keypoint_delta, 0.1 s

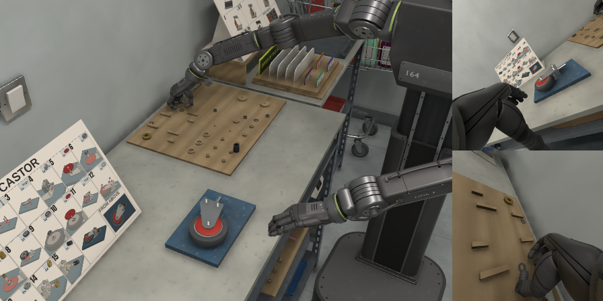R -160 921 1446, 0 100 0, -97 0 -23, 14, tips 14 21 90, 14 58 92, 5 36 63, -8 34 56, -18 33 50. L 152 821 761, -29 96 3, 95 29 -11, 81, tips 13 10 103, 18 -89 104, 3 -90 105, -11 -90 102, -24 -88 86. Base. Camera 938, 0 61 79, 100 0 0

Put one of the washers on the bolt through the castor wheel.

R499510500504501502495501500t500500500i500499500m500500500r500500500l501500500 L500500500 B500500500
